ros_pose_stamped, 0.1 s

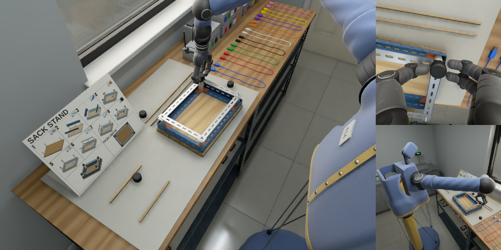R 685 -545 108, 0 0 -100, -12 -99 0, 35, tips 0 -30 159, 15 28 161, -15 28 160. Base. Camera 369 443 987, 24 -59 -77, -94 -35 -2
pose: {position: {x: 0.6848, y: -0.5448, z: 0.1083}, orientation: {x: 0.998, y: -0.058, z: 0.002, w: 0.001}}
gripper: {position: 0.0348}
thumb: {thumb_x: 0.0000, thumb_y: -0.0296, thumb_z: 0.1586}
index: {index_x: 0.0152, index_y: 0.0277, index_z: 0.1605}
middle: {middle_x: -0.0152, middle_y: 0.0277, middle_z: 0.1599}
base: {forward: 0.0000, left: 0.0000, turn_left: 0.000}

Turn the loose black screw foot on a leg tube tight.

pose: {position: {x: 0.6844, y: -0.5447, z: 0.1083}, orientation: {x: 0.991, y: 0.133, z: 0.002, w: 0.000}}
gripper: {position: 0.0286}
thumb: {thumb_x: 0.0000, thumb_y: -0.0286, thumb_z: 0.1586}
index: {index_x: 0.0152, index_y: 0.0228, index_z: 0.1595}
middle: {middle_x: -0.0152, middle_y: 0.0228, middle_z: 0.1600}
